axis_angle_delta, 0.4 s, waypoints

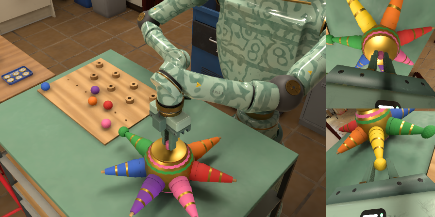R 418 -100 921, 66 52 -54, 62 -78 0, 32. L 574 25 1013, 2 0 -100, 12 99 0, 16. Base. Camera 1049 469 1700, -54 -53 -65, -69 72 -2

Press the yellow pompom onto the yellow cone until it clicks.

right position: 1.0 0.7 0.1; rotation: 0.52 -0.82 0.23 0.4; gripper: 0.0
left position: -0.3 -0.3 -1.0; rotation: -0.41 0.87 -0.28 1.0; gripper: 0.0
